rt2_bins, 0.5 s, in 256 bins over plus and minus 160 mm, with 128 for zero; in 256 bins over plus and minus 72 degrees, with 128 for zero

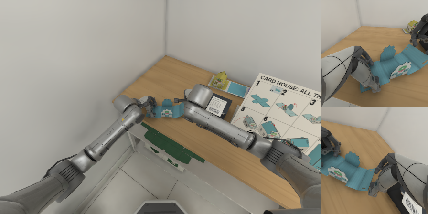R 618 -144 857, 1 5 -100, 100 -9 1, 17, tips 16 27 122, 17 74 123, 7 47 80, -10 43 72. L 632 13 805, -7 -54 -84, -99 11 2, 24, tips 15 -22 121, 17 -79 122, 7 -47 79, -11 -43 70. Base. Head -1 51. Camera 128 -3 1468, 62 -1 -78, -2 -100 0

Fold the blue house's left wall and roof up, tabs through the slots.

0 131 167 147 128 128 128 212 128 128 128 128 128 128 128 128 128 128 128 128 128 128 128 128 128 128 187 128 128 128 128 128 128 128 128 128 128 128 128 128 128 128 128 128
